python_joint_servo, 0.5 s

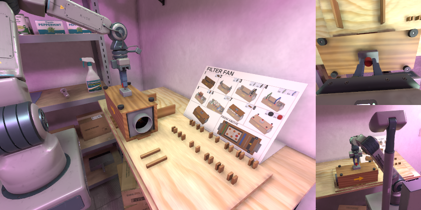R joints 88 -30 100 110 32 67 2, 426 217 216, 0 -1 -100, -4 -100 1, 23. Torso joints 591. Base. Camera 210 -458 416, 46 78 -42, 85 -53 -4
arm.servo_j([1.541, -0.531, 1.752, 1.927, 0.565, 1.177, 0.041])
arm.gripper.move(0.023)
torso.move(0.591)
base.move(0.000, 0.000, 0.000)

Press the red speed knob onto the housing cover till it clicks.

arm.servo_j([1.550, -0.538, 1.763, 1.940, 0.576, 1.160, 0.032])
arm.gripper.move(0.000)
